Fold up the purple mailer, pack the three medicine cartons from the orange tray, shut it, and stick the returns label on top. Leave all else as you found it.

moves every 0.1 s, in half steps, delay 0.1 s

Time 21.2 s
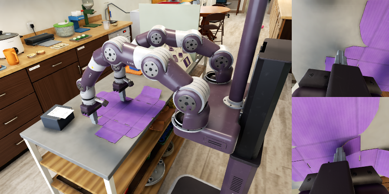C533 R454662497500600500553500585000e509565484 L422663445500600500553500585000e468559421

hold
hold
hold
R514498518 L513498515
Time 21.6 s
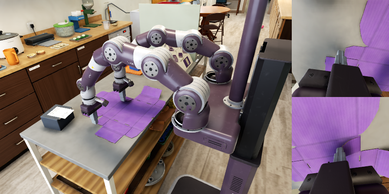C533 R454662497500600500553500585000e509565484 L422663445500600500553500585000e468559421

R527498537 L525500536
R541500562 L541500559
R553502580 L551500575
R557502589 L553500579
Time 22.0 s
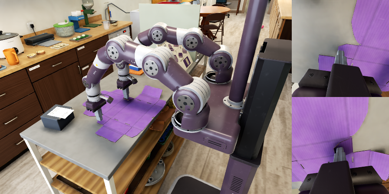C533 R460663507500600500553500585000e511563488 L427664454500600500553500585000e470559425

R557500589 L548500572
R556500582 L535500552
R549500574 L521500530
R535500552 L510500511
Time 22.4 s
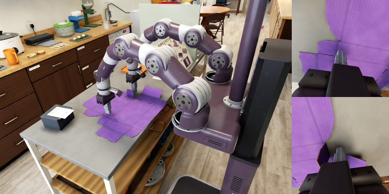C533 R472663525499600500553501585000e517560499 L436664467499600500553501585000e476560433

R519500529
R510498511 L501498498
L501498498
hold
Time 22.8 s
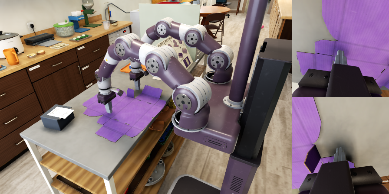C533 R476663531500600500553500585000e520560504 L437664468500600500553500585000e477561434

hold
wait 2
R499498497 L500498496
hold
L501498498
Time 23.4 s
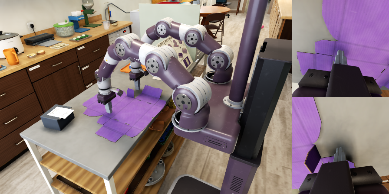C533 R475663531500600500553500585000e520560504 L436664468500600500553500585000e477561434

hold
hold
R506510496 L503506504
R507522494 L504516506
R503522493 L504518506
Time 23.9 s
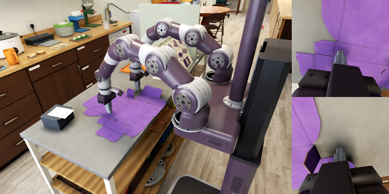C533 R476665531500600500553500585000e520561504 L437665469500600500553500585000e476561435

R497514492 L505514504
R495508491 L504508502
R495506491 L503508499
R494502488 L501506498
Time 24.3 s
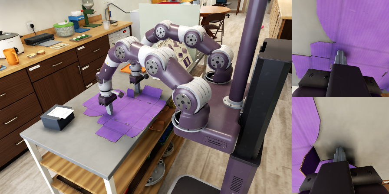C533 R475668530500600500553500585000e518563504 L437668470500600500553500585000e476564436

R493502483 L501504498
R495494487 L501504498
R497484492
R496470494
